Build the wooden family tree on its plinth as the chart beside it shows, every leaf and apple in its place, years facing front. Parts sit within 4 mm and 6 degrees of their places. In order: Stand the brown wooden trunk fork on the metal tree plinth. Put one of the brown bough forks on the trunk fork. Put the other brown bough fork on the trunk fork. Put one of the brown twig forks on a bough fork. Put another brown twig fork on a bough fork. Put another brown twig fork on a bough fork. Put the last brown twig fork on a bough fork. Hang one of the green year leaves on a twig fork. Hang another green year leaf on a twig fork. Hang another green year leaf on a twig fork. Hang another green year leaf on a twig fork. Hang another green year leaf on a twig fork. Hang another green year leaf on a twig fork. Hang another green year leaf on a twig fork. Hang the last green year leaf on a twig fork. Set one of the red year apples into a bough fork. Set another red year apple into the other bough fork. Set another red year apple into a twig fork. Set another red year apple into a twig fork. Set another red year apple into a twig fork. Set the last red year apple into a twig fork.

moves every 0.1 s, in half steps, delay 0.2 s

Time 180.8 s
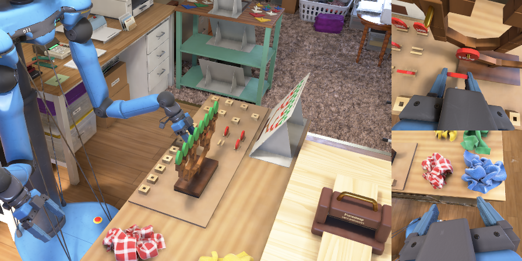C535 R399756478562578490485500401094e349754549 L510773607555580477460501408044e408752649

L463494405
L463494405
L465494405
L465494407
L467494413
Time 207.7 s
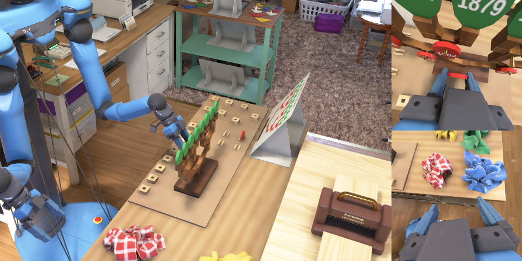C535 R399756478562578490485500401094e349754549 L503760586556580477461500408044e413750640

L483482453
L491492476
hold
hold
hold
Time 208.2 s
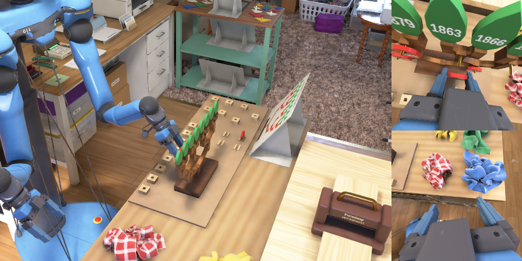C535 R399756478562578490485500401094e349754549 L498755572555580476460500408044e415748634

L500498500
hold
L502492498
L508482498
L514478496
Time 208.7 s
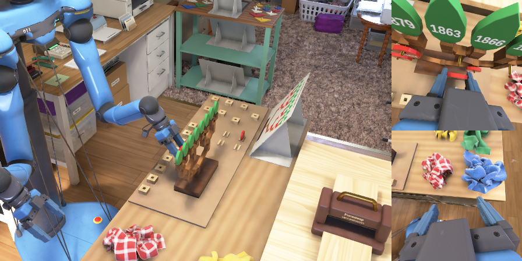C535 R399756478562578490485500401094e349754549 L499754572555580476460500408044e415747633

L518486495500498500500
L518494493
L516498493
L516498495
L514502494
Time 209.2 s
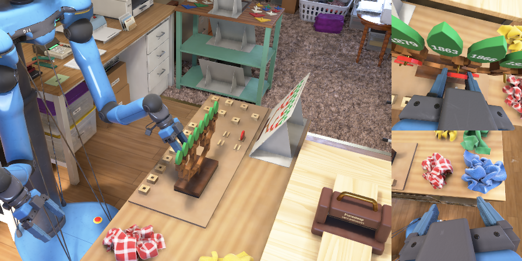C535 R399756478562578490485500401094e349754549 L503751571555580477461500408044e420745630

L510502496
hold
hold
hold
L500500500500500500520
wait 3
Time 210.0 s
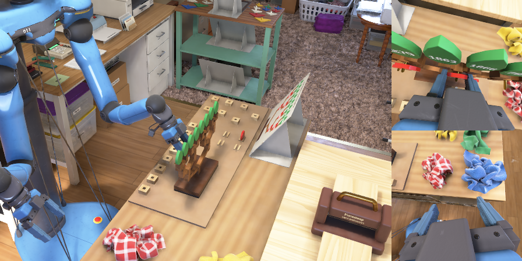C535 R399756478562578490485500401094e349754549 L505752570556580477461500408044e421744629

hold
hold
L490492504
L474482511
L459476525
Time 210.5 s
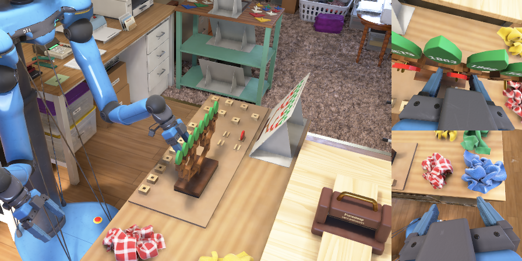C535 R399756478562578490485500401094e349754549 L505751570556580477461500408064e421745630

L453472541
L468480557
L498500574
L523516587
L537524587
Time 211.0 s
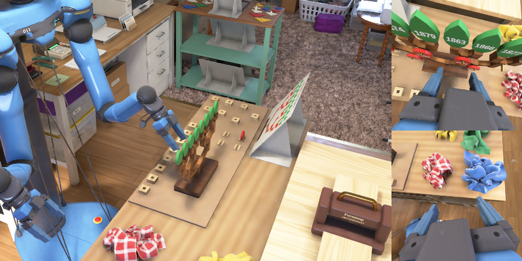C535 R399756478562578491485500401094e349754549 L497746583556580477461500408064e415748637

L543526585
L543526585
L541526585
L541528585
L543528585
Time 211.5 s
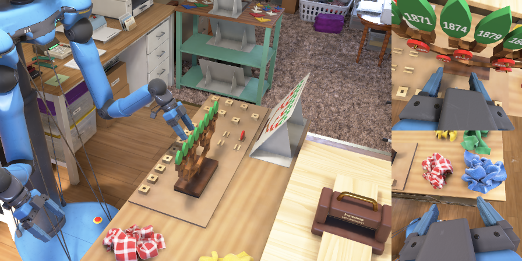C535 R399756478562578491485500401094e349754549 L507753605555580476461500408064e414750647

L545528583
L549528582
L554528578
L558530574
L562530570
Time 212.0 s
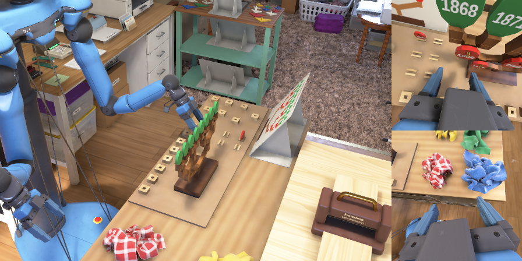C535 R399756478562578490485500401094e349754549 L522762630555580476461500408064e418750653

L566532564
L572532556502502500500
L581534547
L585534537
L585532525
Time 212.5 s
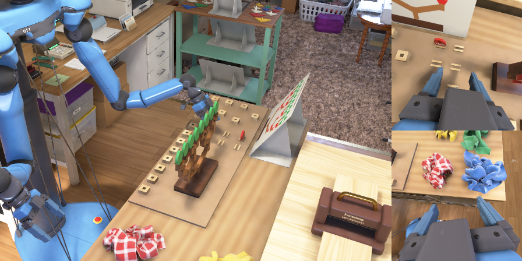C535 R399756478562578490485500401094e349754549 L539770646555580476460500408064e432744658

L586528513
L574522504
L556516498
L536510495
L514502494500500498500
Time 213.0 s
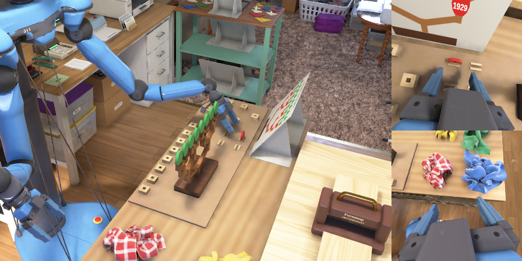C535 R399756478562578490485500401094e349754549 L563779652555580476460500408064e451731660

hold
hold
hold
hold
hold
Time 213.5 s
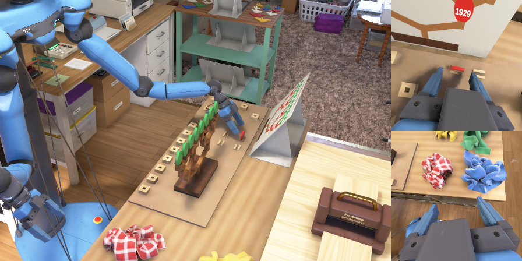C535 R399756478562578490485500401094e349754549 L564779651555580476460500408064e452730660

L502500500
L502500500
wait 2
L506514496
L512530494
L514536492
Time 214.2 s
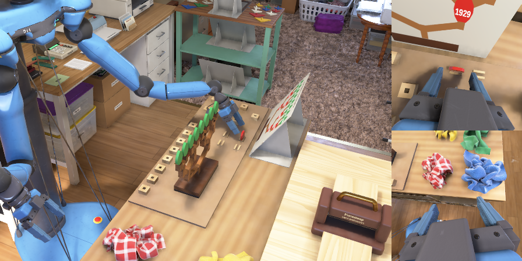C535 R399756478562578490485500401094e349754549 L565780651556580476460501408064e453729660

L514536492
L512528494
L510520496
hold
L500500498
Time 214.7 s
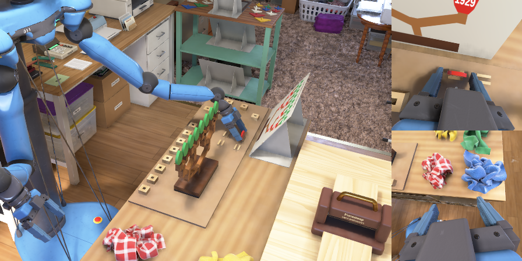C535 R399756478562578490485500401094e349754549 L569790649555580476460500408064e459723660

L498500500498500502500
hold
L500498500500500500500
L500500500500500500460
L500500500500500500460
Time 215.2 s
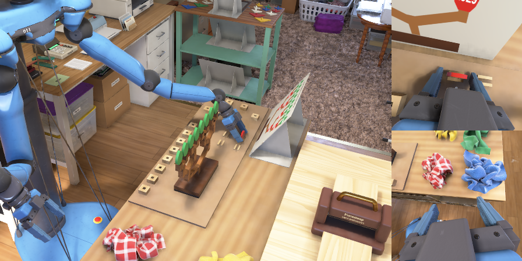C535 R399756478562578490485500401094e349754549 L569790649555580476460499408064e460722660

L500498500500500500460
hold
L500500500500500500460
L500500500500500500460
L500500500500500500490
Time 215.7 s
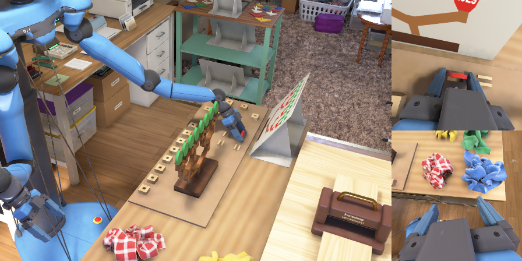C535 R399756478562578490485500401094e349754549 L569790649555580475460499408044e460722660

L500500500500500500490
L500500500500500500490
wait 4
L498484500
L494468502
L470468505
L440474508
L416480511
